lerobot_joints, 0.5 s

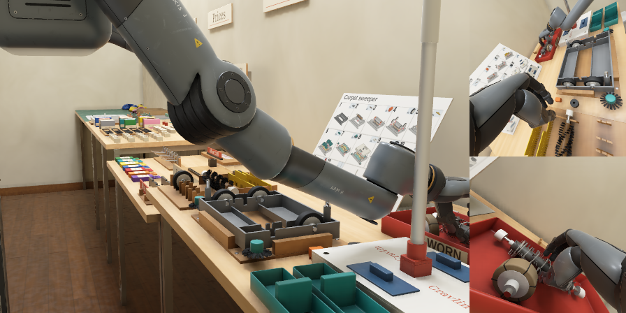R joints 27 12 -20 43 -57 -17 87, 734 -218 861, 45 -5 -89, 89 -9 45, 34, tips 16 22 123, 26 73 125, 6 73 125, -14 43 56. L joints 7 87 -39 128 69 -31 -2, 444 261 973, -1 0 -100, -68 73 1, 12, tips 17 -33 123, 25 -61 125, 6 -61 124, -13 -40 66. Torso joints 796. Base. Camera 43 -846 1130, 34 92 -16, 94 -35 0
{"right_j1.pos": 26.8, "right_j2.pos": 11.9, "right_j3.pos": -20.1, "right_j4.pos": 43.1, "right_j5.pos": -56.8, "right_j6.pos": -16.5, "right_j7.pos": 87.0, "right_grip.pos": 35, "right_thumb_x.pos": 16.5, "right_thumb_y.pos": 22.4, "right_thumb_z.pos": 123.1, "right_index_x.pos": 25.9, "right_index_y.pos": 73.1, "right_index_z.pos": 124.8, "right_middle_x.pos": 5.6, "right_middle_y.pos": 72.6, "right_middle_z.pos": 124.6, "right_ring_x.pos": -13.6, "right_ring_y.pos": 42.9, "right_ring_z.pos": 56.2, "left_j1.pos": 7.4, "left_j2.pos": 87.3, "left_j3.pos": -38.8, "left_j4.pos": 128.3, "left_j5.pos": 68.6, "left_j6.pos": -30.9, "left_j7.pos": -1.9, "left_grip.pos": 12, "left_thumb_x.pos": 16.6, "left_thumb_y.pos": -32.6, "left_thumb_z.pos": 123.4, "left_index_x.pos": 24.8, "left_index_y.pos": -61.3, "left_index_z.pos": 124.6, "left_middle_x.pos": 5.6, "left_middle_y.pos": -60.7, "left_middle_z.pos": 124.3, "left_ring_x.pos": -13.1, "left_ring_y.pos": -39.9, "left_ring_z.pos": 66.4, "t1.pos": 796.2, "forward.pos": 0.0, "left.pos": 0.0, "turn_left.pos": 0.0}

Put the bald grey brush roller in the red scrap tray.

{"right_j1.pos": 26.7, "right_j2.pos": 12.0, "right_j3.pos": -20.2, "right_j4.pos": 42.6, "right_j5.pos": -56.6, "right_j6.pos": -15.7, "right_j7.pos": 86.8, "right_grip.pos": 48, "right_thumb_x.pos": 17.3, "right_thumb_y.pos": 14.0, "right_thumb_z.pos": 123.2, "right_index_x.pos": 26.1, "right_index_y.pos": 79.6, "right_index_z.pos": 124.9, "right_middle_x.pos": 5.6, "right_middle_y.pos": 79.4, "right_middle_z.pos": 124.8, "right_ring_x.pos": -13.6, "right_ring_y.pos": 41.9, "right_ring_z.pos": 58.2, "left_j1.pos": 7.5, "left_j2.pos": 87.4, "left_j3.pos": -38.8, "left_j4.pos": 128.4, "left_j5.pos": 68.6, "left_j6.pos": -31.0, "left_j7.pos": -1.8, "left_grip.pos": 13, "left_thumb_x.pos": 16.7, "left_thumb_y.pos": -32.4, "left_thumb_z.pos": 123.4, "left_index_x.pos": 24.8, "left_index_y.pos": -61.9, "left_index_z.pos": 125.1, "left_middle_x.pos": 5.6, "left_middle_y.pos": -60.6, "left_middle_z.pos": 124.7, "left_ring_x.pos": -13.2, "left_ring_y.pos": -40.3, "left_ring_z.pos": 66.3, "t1.pos": 795.8, "forward.pos": -0.1, "left.pos": 0.0, "turn_left.pos": 0.0}
